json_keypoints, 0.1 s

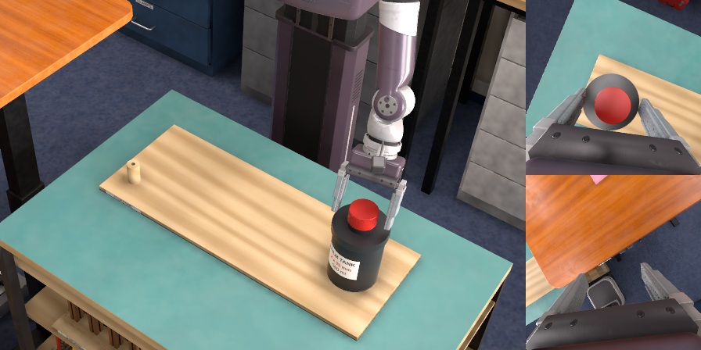R 238 -462 1184, 38 -6 -92, -37 -92 -9, 94. L 473 466 1010, 40 8 -91, 19 -98 -1, 94. Base. Camera 1538 908 2212, -60 -38 -70, -57 82 5
{"right": {"points": [192.7, -454.9, 1295.1, 259.7, -409.5, 1189.7, 217.3, -514.8, 1179.1]}, "left": {"points": [425.6, 455.9, 1119.5, 484.1, 410.2, 1009.3, 462.2, 521.9, 1010.2]}, "base": [0.0, 0.0, 0.000]}

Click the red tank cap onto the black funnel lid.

{"right": {"points": [192.5, -454.6, 1295.0, 259.5, -409.2, 1189.7, 217.2, -514.5, 1179.0]}, "left": {"points": [424.3, 455.7, 1121.5, 482.8, 409.9, 1011.4, 460.9, 521.7, 1012.2]}, "base": [0.0, 0.1, 0.000]}
